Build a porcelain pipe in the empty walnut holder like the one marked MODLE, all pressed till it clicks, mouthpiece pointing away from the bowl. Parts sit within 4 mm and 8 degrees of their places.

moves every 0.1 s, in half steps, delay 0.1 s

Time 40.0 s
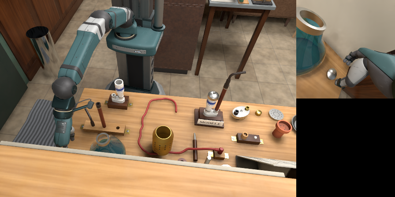C550 R430688343491600500492499400061t515509624i524585626m506585625e450626458

R500524500
hold
hold
hold
hold
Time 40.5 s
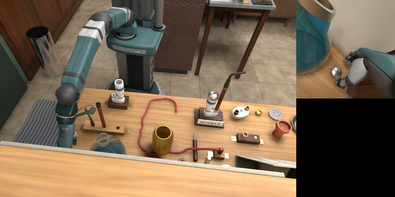C550 R430695343491600500492499400061t515509624i524585626m506585625e450627457

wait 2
R499508498
R499518498
R499530498
R500534500
R500534500
R500530500
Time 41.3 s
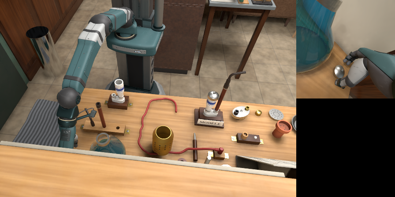C550 R430700342491600500492499400061t515509624i524585626m506585625e450629456

R500518500
hold
hold
Rt500506500i500496500m500495500
hold
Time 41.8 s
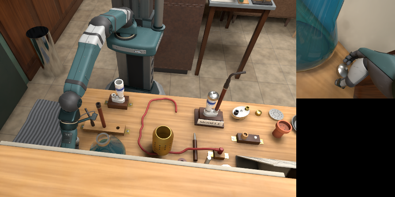C550 R430704342491600499492499400060t515510624i524585626m506584625e450631456

Ri500496500m500495500
Rt500504500i500495500m500495500
Rt500504500i500495500m500495500
Rt500504500i500495500m500495500
Rt500504500i500495500m500495500
